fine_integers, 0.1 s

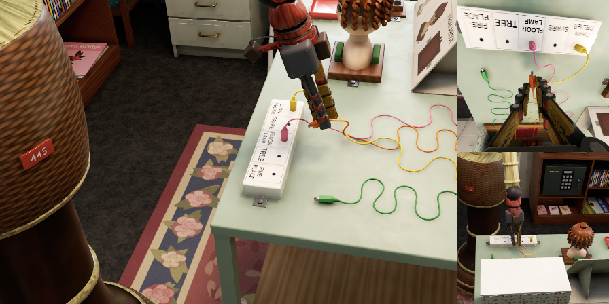R 471 415 94, 22 19 -96, -52 85 5, 12. Camera 905 -324 723, -52 57 -64, 77 63 -7
47120,41470,9358,-7673,27649,1824,1217

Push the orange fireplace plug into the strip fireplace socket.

46592,39906,10990,-7189,26259,2753,26
